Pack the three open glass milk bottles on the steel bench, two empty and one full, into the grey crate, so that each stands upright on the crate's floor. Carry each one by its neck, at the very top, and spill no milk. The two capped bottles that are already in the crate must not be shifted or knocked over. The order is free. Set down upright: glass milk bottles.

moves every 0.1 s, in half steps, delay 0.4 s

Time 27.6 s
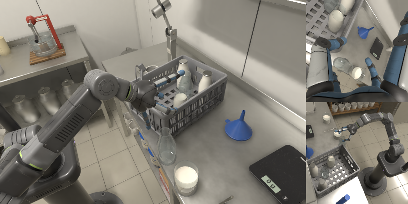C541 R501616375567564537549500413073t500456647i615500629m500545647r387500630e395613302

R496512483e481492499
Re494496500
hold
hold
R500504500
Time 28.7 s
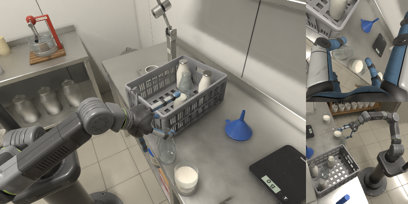C541 R497625362565564541553500415073t500456647i615500629m500545647r387500630e379613296

R500548498t500505499i499500500m500493499r499500499e489500499
R500534500t500512497i496500503m500484495r502500501
R500524500t500501500i502500499m500498500r498500498
Rt500507499i500500501m500490498r499500499
Rt500493503i503500498m500510504
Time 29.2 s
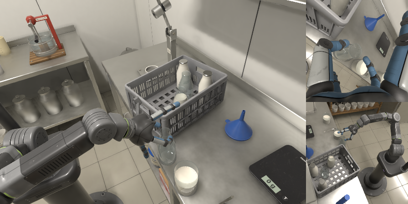C541 R497636362565564540553500415056t500463646i613500630m500536645r387500631e376613295

Rt500495502m500508503r496500496
Rt500496501m500502502
Rm500492500
Rm500488500
Rt500507498m500493497
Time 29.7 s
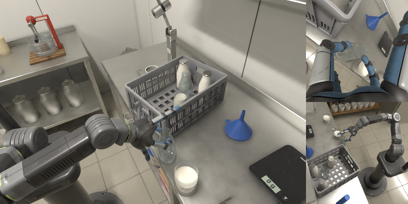C541 R497640362565564541553500415046t500467646i614500630m500530645r390500633e376614295

Rt500519494i497500502m500480490r498500499
Rt500528488i494500505m500468480r502500501
Rt500527487i494500505m500467479r505500504
R500496500t500525488i494500505r506500505
R500492500i494500505m500466479r507500505
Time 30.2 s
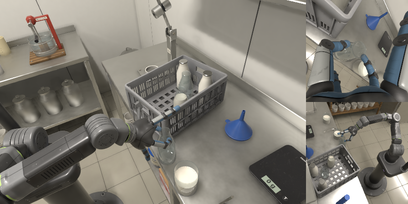C541 R497640362565564541553500415040t500468646i614500630m500524646r390500633e376614295

R500486500i493500505
R500478500i494500504m502466479r504500503
R500468500r505500503
R500458500i496500502
R498462500i496500502r502500501
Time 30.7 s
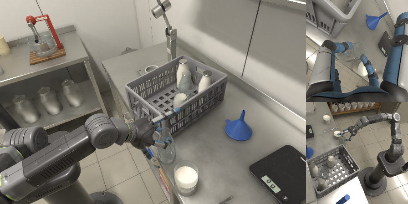C541 R497639362565564541553500415036t500472645i606500637m499524645r397500638e376614295

R498472500i495500503r502500501
Ri495500503r502500501
R500494500
hold
Ri499500500m501467480r503500501
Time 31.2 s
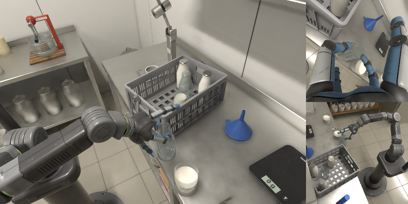C541 R497632362565564541553500415036t500472645i598500641m500524645r402500642e376612296

hold
R500498500
R500492500i498500501r503500501
R500482498
R498464499
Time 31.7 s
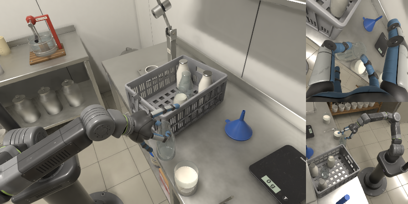C541 R497631362565564540553500415036t500472645i593500644m500524645r406500643e376612296

R497446497
R494424493
R491406490
R487390491
R484384496
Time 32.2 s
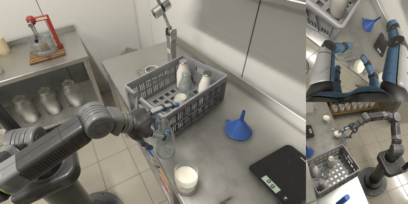C541 R496627362565564541553500415036t500472645i591500645m500524645r409500644e376611296

R484388510
R486400526t500525487i499500500m503467480r501500501
R487416545500502500500
R490428558500504500500
R491444579500504500500
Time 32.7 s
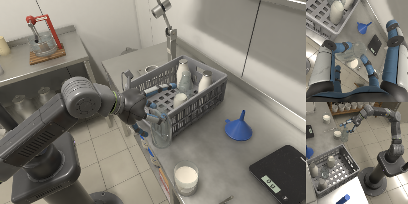C541 R494605360565564540553500415036t500472645i591500645m499524645r409500644e378605300

R493458595500506500500m500467480
R494474611500506500500e508446556
R496488621500508500500
R497506627500506500500
R498518629502506500500
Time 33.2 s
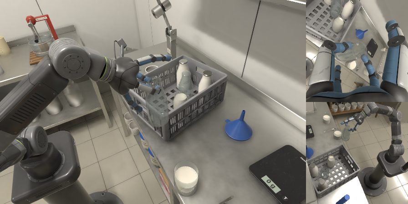C541 R492588372566565539551500414036t500472645i590500645m502524645r410500645e381595308

R497532627501506498500
R498544622500506498500
R501554617500506500500
R506564610m499467481
R509576601
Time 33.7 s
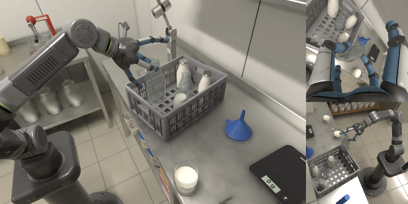C541 R491588400567565536547500412036t500472645i590500645m501524645r410500645e384584321

R515588591
R520598579
R523604566m502466480
R520604546e513488552
R514600529e509492543
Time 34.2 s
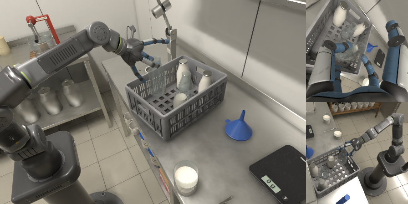C541 R493602425569565533544500410036t500472645i590500645m500524645r410500645e387576336

R508588514e504494532
R503574505e505496521
R500554502e503498514
R500538500e502498510
R498526500e502498508
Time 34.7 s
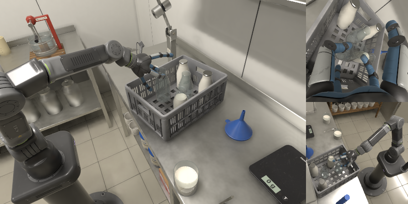C541 R497625437569565533544500410036t500472645i590500645m500524645r410500645e391573349

R500518500e500498506
Re501500504
R500504498
hold
hold
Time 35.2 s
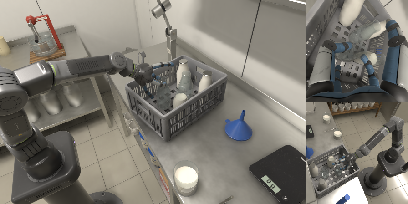C541 R497636438569564534544500410036t500472645i590500645m500524645r410500645e392572353

hold
hold
R500502500
R500504500
R500506500
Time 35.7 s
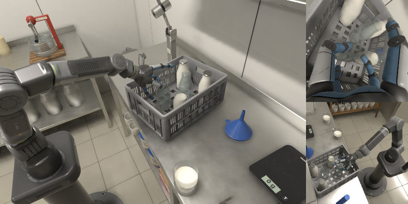C541 R497637437569565534544500410036t500472645i590500645m500524645r410500645e392572353

R500500500
hold
hold
hold
hold
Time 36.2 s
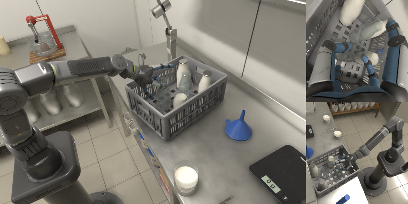C541 R497637437569564534544500410036t500473645i590500645m502524645r410500645e392572353

Rm499467480
Rt500524488m499468482
Rt500512495m499483493
Rt500499500m501500500
Rm500501500
Rt500498500m500501500
Rt500498500m500501500
Rt500497500m500502500
Rt500493501i511500494m499510500r489500494
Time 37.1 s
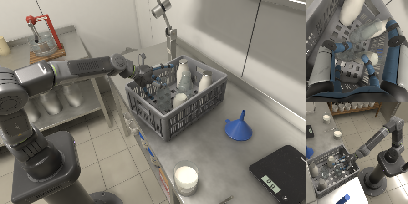C541 R497637437569565534544500410039t500471645i590500645m502526646r410500645e392572353

Ri516500491m499512500r483500490
Rt500496501i516500490r482500488
Ri515500490m499503500r487500491
R500496500t500494500m499505500r490500493
R500488500t500492500i507500495m500506500
R500470500r497500497
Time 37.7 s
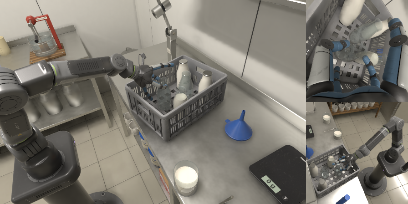C541 R497637437569565534544500410054t500464646i598500641m501534646r402500641e392572353

R500452500i502500498r499500499
R494432501r497500497
R487412505m500501500r497500498
R471404507t500494500m500507500r496500496
R457404509t500488500m500512500r497500497e465488492
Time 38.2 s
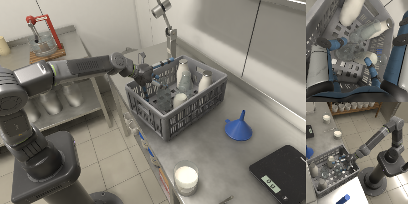C541 R497635438569564534544500410071t500456646i613500630m500543646r388500631e392572353

R440414507t500488500m500512500r499500499e456488489
R426426502e456490480
R423442497m500504500e463498468
R429456496e471502468
R445470496e481504474
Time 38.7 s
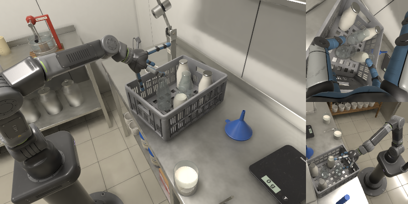C541 R493616439569564534544500410083t500450647i615500629m500549646r386500629e389572349

R462480497e489504482
R479488497e495502489
Re499502496
hold
hold
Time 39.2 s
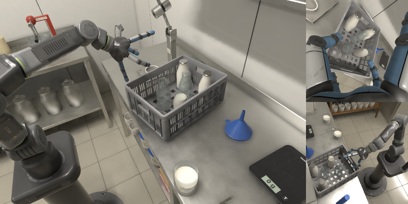C541 R477603439569564534544500410099t500442646i615500629m500557646r386500629e381571343

hold
hold
hold
hold
hold
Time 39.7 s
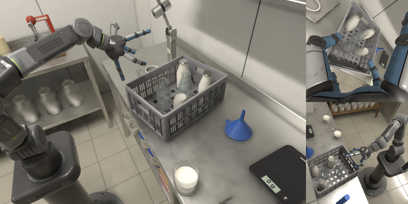C541 R474602438569565534544500410099t500442646i615500629m500557646r386500629e380571342

hold
hold
hold
hold
hold
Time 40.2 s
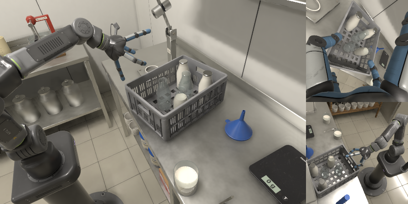C541 R474602438569565534544500410099t500442646i615500629m500557646r386500629e380571342

done
